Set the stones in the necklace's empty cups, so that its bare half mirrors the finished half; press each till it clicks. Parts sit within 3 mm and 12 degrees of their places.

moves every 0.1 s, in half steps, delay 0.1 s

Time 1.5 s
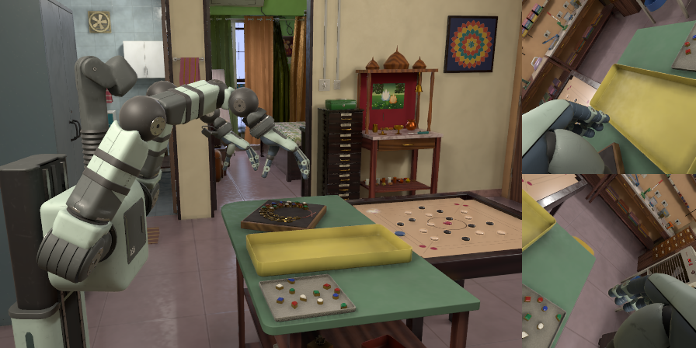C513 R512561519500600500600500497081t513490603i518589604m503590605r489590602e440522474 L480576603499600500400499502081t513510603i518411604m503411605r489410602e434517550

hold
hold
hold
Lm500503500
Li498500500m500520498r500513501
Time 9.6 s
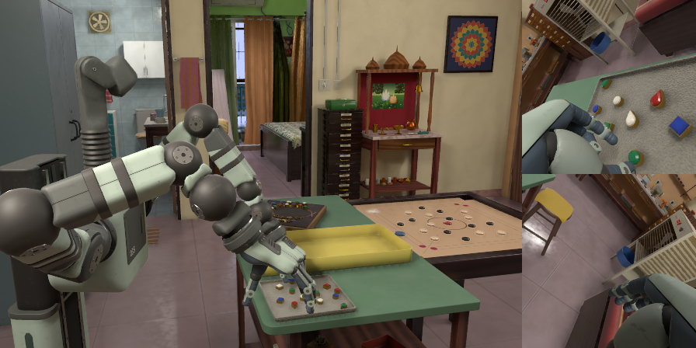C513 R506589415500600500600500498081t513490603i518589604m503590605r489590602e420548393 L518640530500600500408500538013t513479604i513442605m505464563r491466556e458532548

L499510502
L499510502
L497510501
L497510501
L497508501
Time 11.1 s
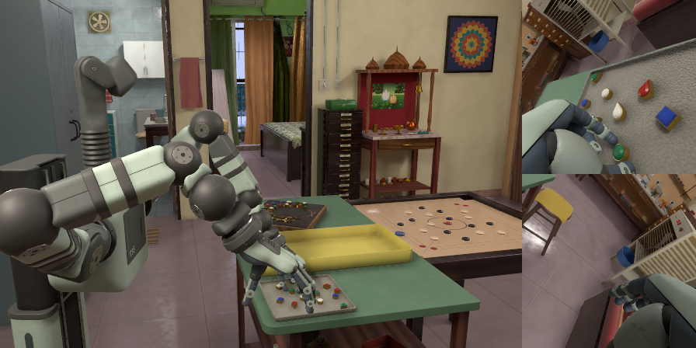C513 R506589415500600500600500498081t513490603i518589604m503590605r489590602e420548393 L518645530500600500408500538013t513479604i513442605m505464563r491466556e462536548

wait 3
Lt500496500i500504500
hold
hold
Lt500496500i500504500
Li500504500
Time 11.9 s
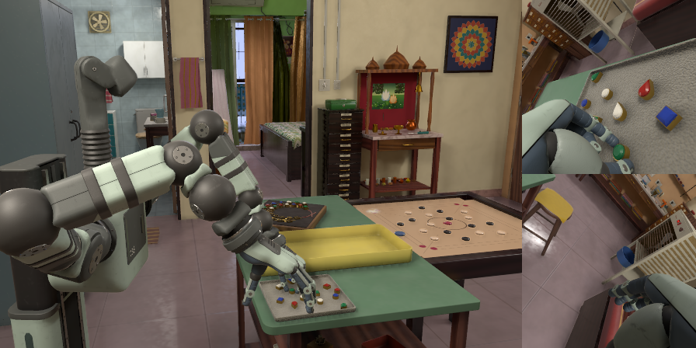C513 R506589415500600500600500498081t513490603i518589604m503590605r489590602e420548393 L518645530500600500408500538008t513475604i513446605m505464563r491466556e462536548

Lt499497500i500504500
Lt499500500i500501500
Lt500496499i501504499m500500499r500500499
Lt501492497i501508497m500500497r500500497
hold
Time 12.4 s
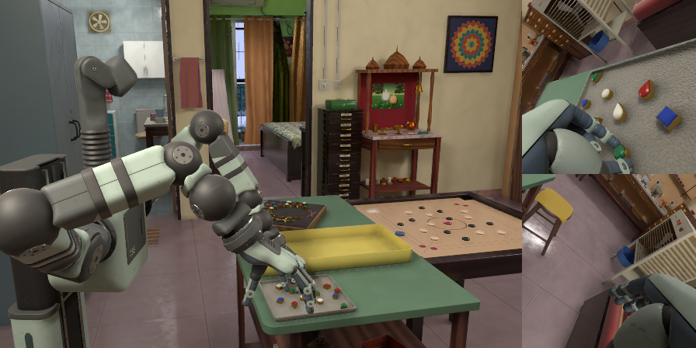C513 R506589415500600500600500498081t513490603i518589604m503590605r489590602e420548393 L518645530500600500408500538005t513474604i513449605m505463562r491466555e462536548

L497494501500498500500t501491498i501508498m500500497
L497484501m500500497r500500498
L499464504500496500500r500500498
L497446510500492500500m500500497r500500498
L494426523498490499500
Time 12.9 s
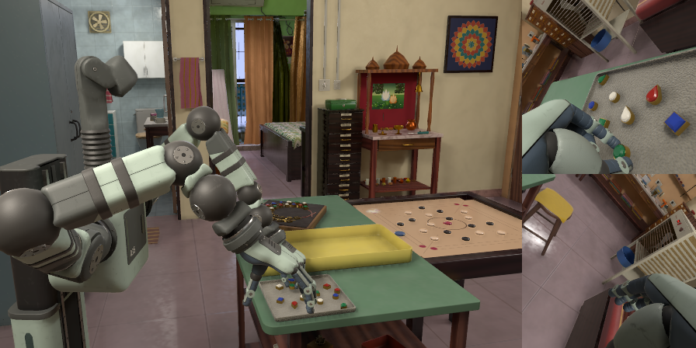C513 R506589415500600500600500498081t513490603i518589604m503590605r489590602e420548393 L518638531500600500406500535005t513473604i513449605m505463557r491466551e457531548

L493414542498488499500m500500497r500500498
L489418572500488500500
L487434599500488500500
L486458615500488500500m500500498r500499498
L487478624500488500500
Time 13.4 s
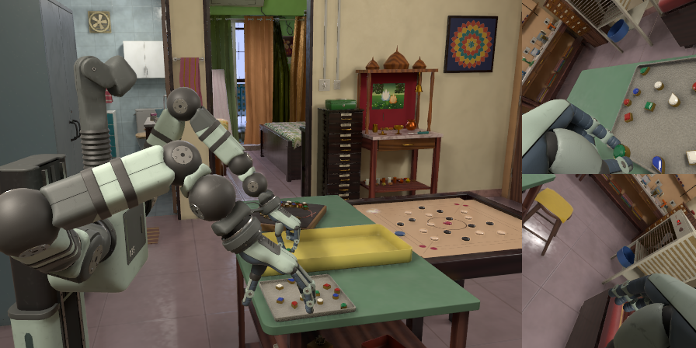C513 R506589415500600500600500498081t513490603i518589604m503590605r489590602e420548393 L515620551500600500403500524005t513473604i513449605m505463554r491466549e444520561

L484492627500488500500
L483498629500488500500
L484500627500488500500m500499499r500499499
L484500627502488501500
L484500627502488501500
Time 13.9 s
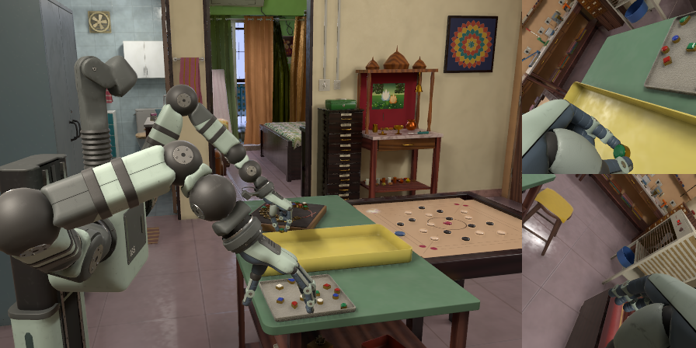C513 R506589415500600500600500498081t513490603i518589604m503590605r489590602e420548393 L511619585500600500401500513005t513473604i513449605m505462553r491464547e439520581

L484500627500488500500
L483500629500488500500
L484500627500488500500
L484500627502488501500e507524538
L482500625502488501500e511526537
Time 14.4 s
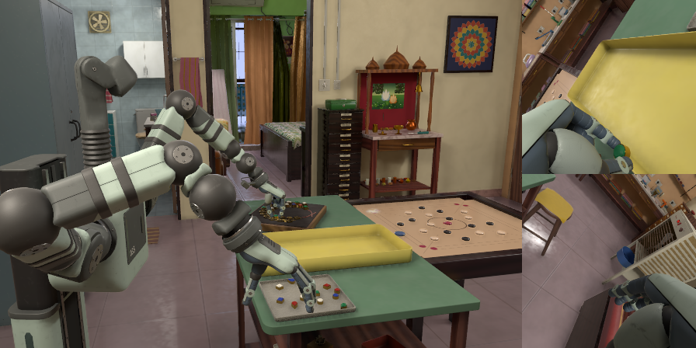C513 R506589415500600500600500498081t513490603i518589604m503590605r489590602e420548393 L508620615500600499400500503005t513473604i513449605m505462552r491464547e436524594

L482500625502488501500e503532549
L482498625501488498500
L482500627501488498500
L482500627500488500500
L482500625500488500500
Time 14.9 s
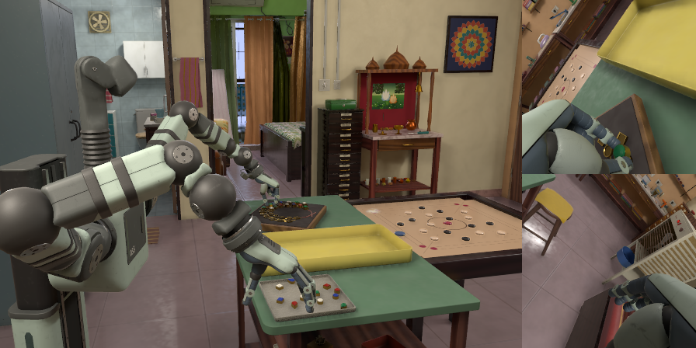C513 R506589416500600500600500498081t513490603i518589604m503590605r489590602e420548393 L503620653500600499400500491005t513473604i513449605m505462552r491464547e435536611

L486498622502488501500
L486498609502488501500
L487498592503488499500
L489498572503490499500
L493496554500492500500
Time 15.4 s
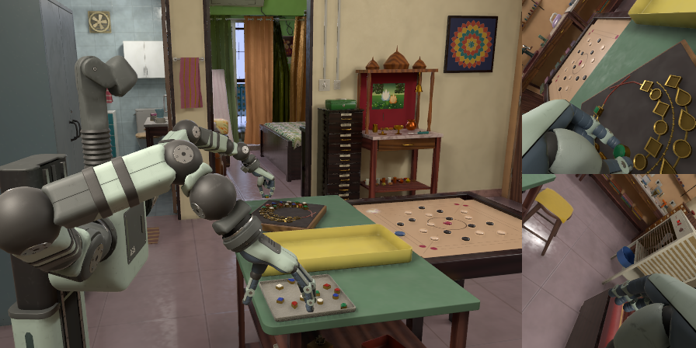C513 R506589416500600500600500498081t513490603i518589604m503590605r489590602e421548393 L500620680500600500402500481005t513473604i513449605m505462552r491464547e434553624

L495496534500494500500
L494498517503496499500
L496496505503498499500
hold
hold
